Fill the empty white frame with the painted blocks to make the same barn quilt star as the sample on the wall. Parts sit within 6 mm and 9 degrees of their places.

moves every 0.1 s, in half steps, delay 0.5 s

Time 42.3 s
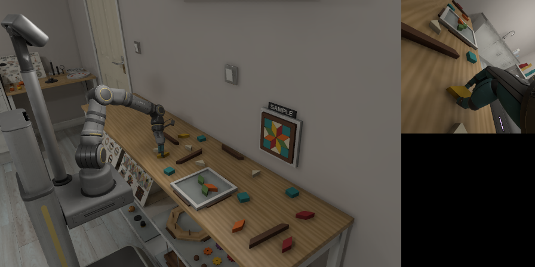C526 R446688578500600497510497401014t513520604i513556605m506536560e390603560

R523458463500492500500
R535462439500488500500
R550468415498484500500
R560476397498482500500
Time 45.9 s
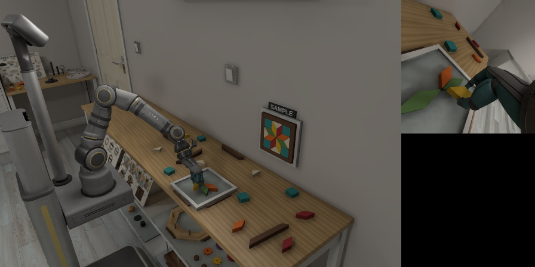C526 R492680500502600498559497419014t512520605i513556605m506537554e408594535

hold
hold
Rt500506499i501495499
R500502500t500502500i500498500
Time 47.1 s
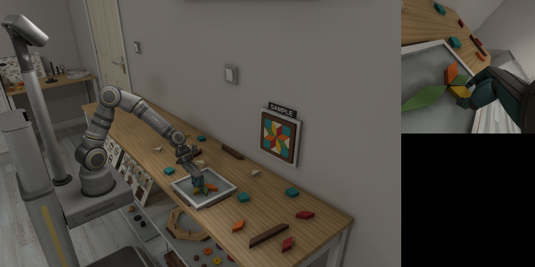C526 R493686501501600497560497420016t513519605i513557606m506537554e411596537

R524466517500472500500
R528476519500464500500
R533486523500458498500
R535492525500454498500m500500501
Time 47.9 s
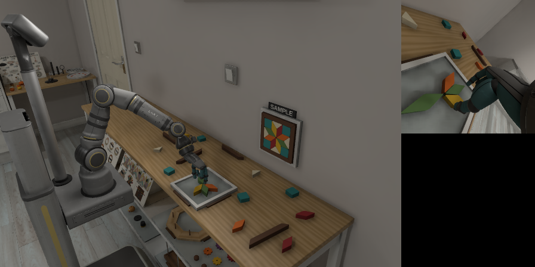C526 R496676503502600497571497429030t512510605i513568606m506536561e406593532

R522498515502472498500
R516498510502480498500
hold
hold
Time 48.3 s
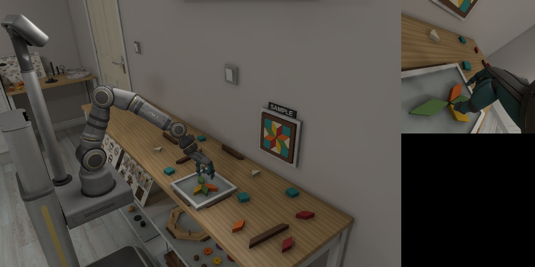C526 R502675508503600498587496451030t512509605i513568606m506536562e408592528

R502500502500498500500
hold
hold
hold
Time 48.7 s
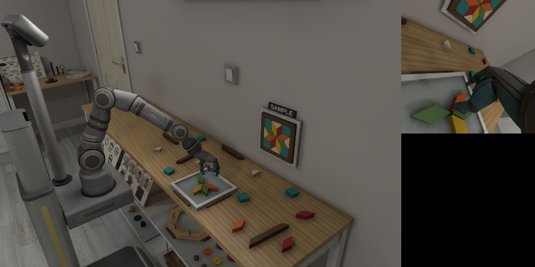C526 R506675510504600498595496468030t512509605i513568606m506536562e409593525

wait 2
B500495500
B500486500
B500476500
B500466500
B500456500
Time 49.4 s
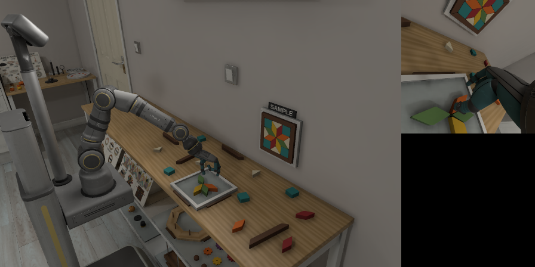C526 R507675511504600499595496470030t512509605i513568606m506536562e410593524

B500447500
B500440500
B500435500
B500431500
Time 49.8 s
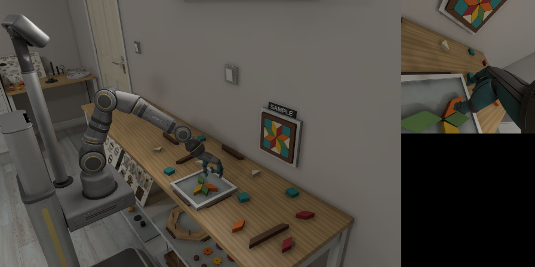C526 R510674506504600498595496470030t512509605i513568606m506536562e413593520

B500428500
B501426500
B501426500
B500428500
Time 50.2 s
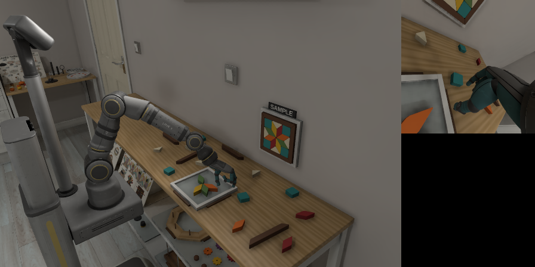C526 R523674488504600498595496470030t512509605i513568606m506536562e424593504

R500500500 B500431500
B500436500
B500443500
B500450500
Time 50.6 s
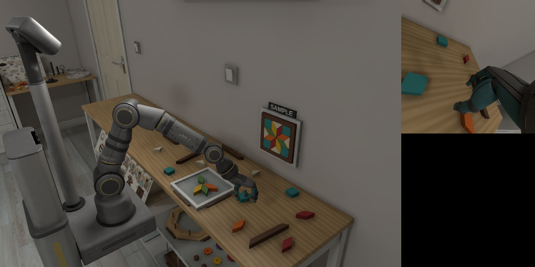C526 R540674464504600499595496470030t512509605i513568606m506536562e441593481

B500459500
B500468500
B500479500
B500489500
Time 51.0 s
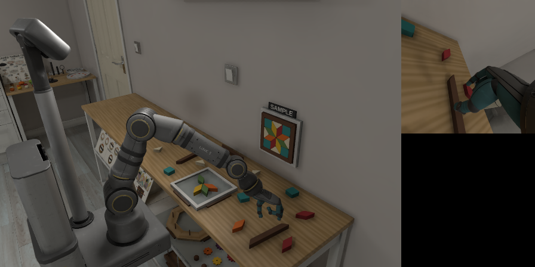C526 R556675442504600499595496470030t512509605i513568606m506536562e458593458

hold
hold
hold
hold
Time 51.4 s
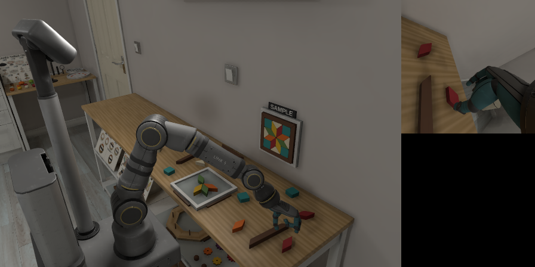C526 R565675429504600499595496470030t512509605i513568606m506536562e468593444

R500504500
R500510502
R498522502
R498530502502500502500
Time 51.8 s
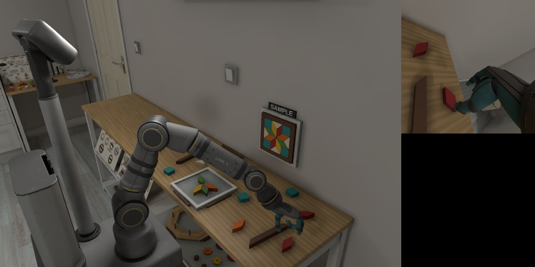C526 R566675428504600499595496470030t512509605i513568606m506536562e469593441

R498530500
R500524500
R500516500500500500500
hold
hold
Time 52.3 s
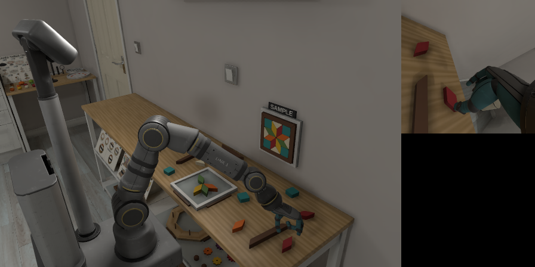C526 R566676428504600499595496470030t512509605i513568606m506536562e470593442

hold
hold
hold
hold
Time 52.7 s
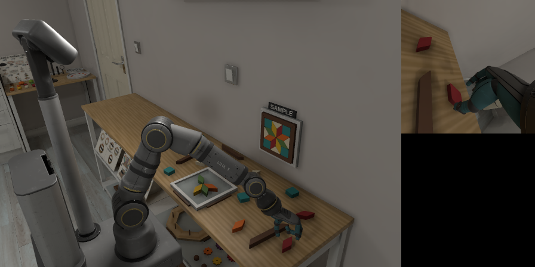C526 R566680428503600499595497470030t512509605i513568606m506536562e472594442

R502514502t500504500i500495500
R504526502498502500500
R502536502t500505500i500495500
R502534500t500505500i500494500
R500526500i500494500
R500516500t500505500i500494500
Rt500505500i500493500
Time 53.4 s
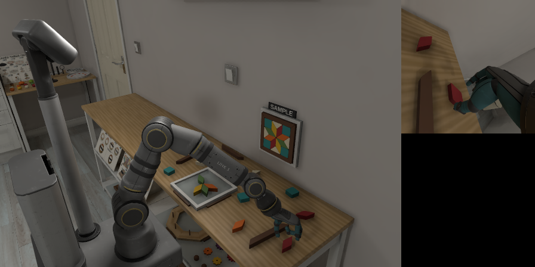C526 R566681428503600499595496470030t512510605i513568606m506536562e472594442

Rt500505500i500493500
Rt500506500i500495500
Rt500505499i501495499
Rt500507498i501492497m500500498
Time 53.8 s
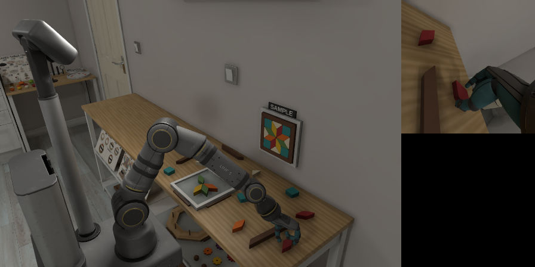C526 R566687429503600498595496469020t513515605i513560606m506536562e475596445

Rm500500497
Rt500510498i501490498
R502500500t501510498m500500497
R502496500
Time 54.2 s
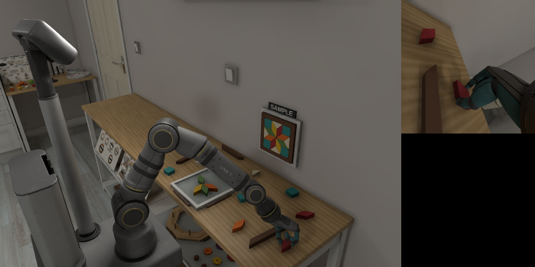C526 R566688429503600498595496469014t513519605i512556606m506536562e475596445

R502488500
R498476502m500500497
R496466508
R488460520500504500500
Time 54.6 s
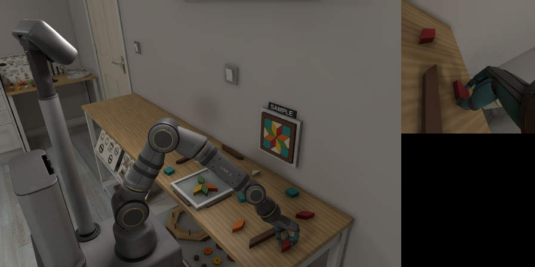C526 R566688429503600498595496469014t512519605i512554606m506536560e475596445

R477458535500508500500
R467462559500512500500
R456468581500518500500
R448478601500522500500
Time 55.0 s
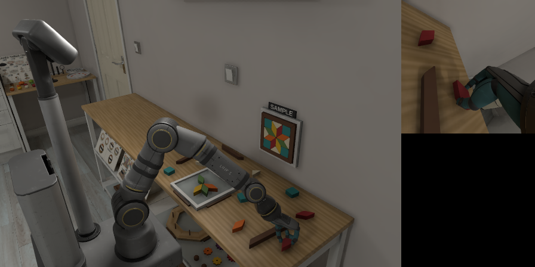C526 R566685429503600498595496469014t512519605i512555606m506536557e475596444

R443488613500524500500
R437494619500526500500
R433498622500526500500
R425498622500526500500
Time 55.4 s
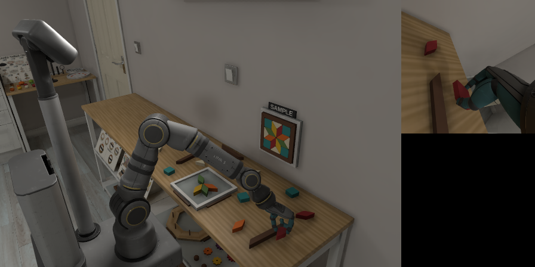C526 R562679435504600498594496465014t512519605i512555606m506536555e469593447

R417500616500526500500e461500521
R411500612500526502500
R409500610500526502500
R409500612500526502500
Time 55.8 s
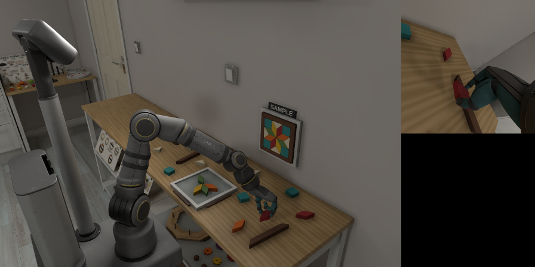C526 R552677454503600498588496452014t513519605i512555606m506536555e459592454

R409500612500524502500
R411502612500526502500
R415502612500526502500
R421502610500524502500
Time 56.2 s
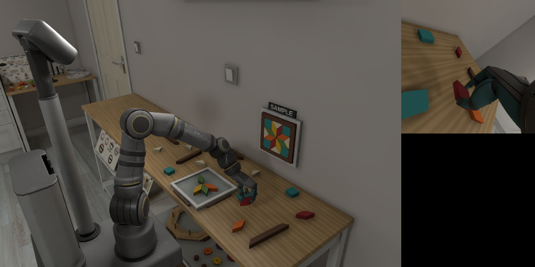C526 R538677473503600498580496440014t513519605i512555606m506536555e452592459

R428502604500522502500
R440504589500518502500
R456508567500514500500
R473512541502510500500
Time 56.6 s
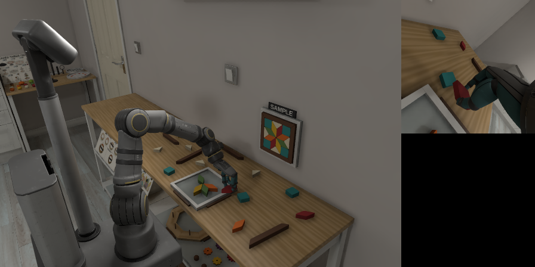C526 R523677491503600497570496429014t513519605i512555606m506536555e448594464

R488514520
R496514506
R502510500500500502500
hold
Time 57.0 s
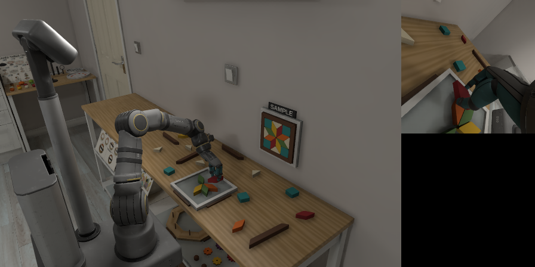C526 R511677508502600496560496420014t513519605i512555606m506536555e444600474

hold
hold
hold
hold
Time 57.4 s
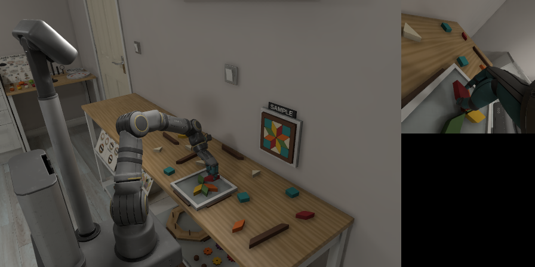C526 R508679512502600497558496419014t513519605i512555606m506536555e444602477

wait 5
R502500498
hold
hold
R502502498500500498500
R500504498498500498500
R500512498
R500518498
R500524498
R500524498
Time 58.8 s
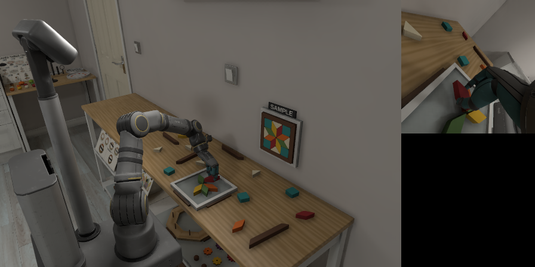C526 R508680512502600497558496419014t513519605i512555606m506536555e444603478

R498518496
R498512496
R498506496
hold
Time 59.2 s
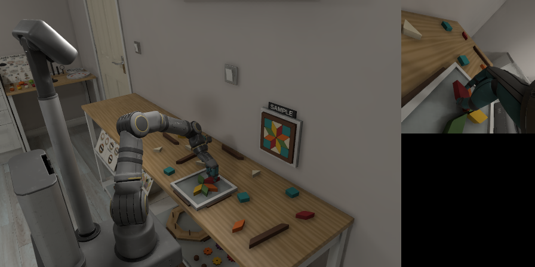C526 R508682512503600496558495419014t513519605i512555606m506536555e444603478

hold
hold
R502500498t500507499i501492498m500501500
Rt500502500i500497500
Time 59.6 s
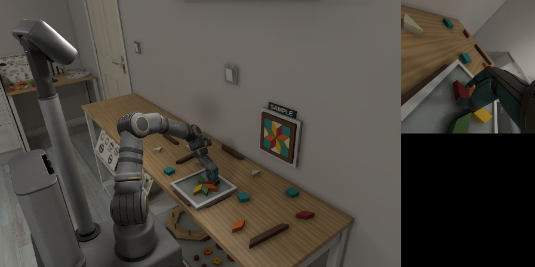C526 R508685511503600496558495419014t513519605i512555606m506536555e444604479

Rt500499500i500501500m500499500
R502498500t500499500i500501500m500499500
R500490500t500498500i500502500
R502480498t500498500i500502500
R504470496500502500500t500495499i500507499m500500501
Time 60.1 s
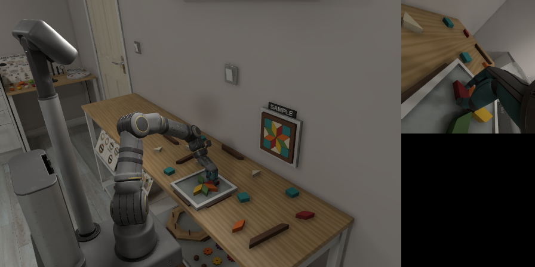C526 R507685511503600496558495419014t512519605i512555606m506536555e443604479

R510464492500504500500t500490500i500512499m500500502
R524462483500508500500t500486500i500515499m499500505
R541464471500512500500i500513499m499500505
R561474455500520500500t500494500m499501504
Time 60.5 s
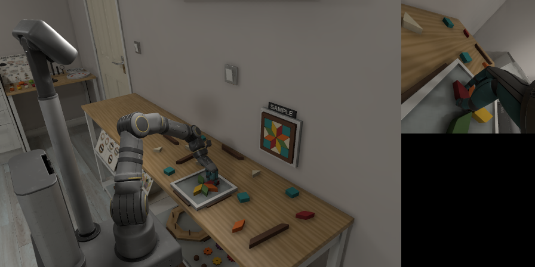C526 R507685511503600496558495419017t512517605i512556607m506536555e444604479

R577486444502526500500t501500500
R590496434502532500500m500501502
R596498430502532500500
R594500432502532500500
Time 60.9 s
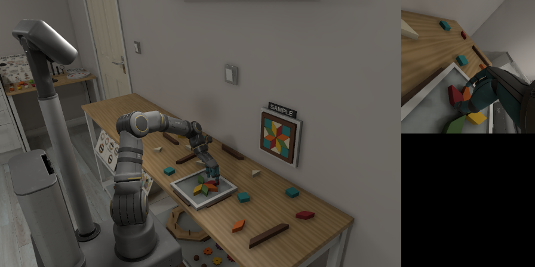C526 R509680510503600496557495418031t512508605i512567606m506536558e444603478

R585502438502528500500
R567508452502522500500
R547516463500516500500
R527520479
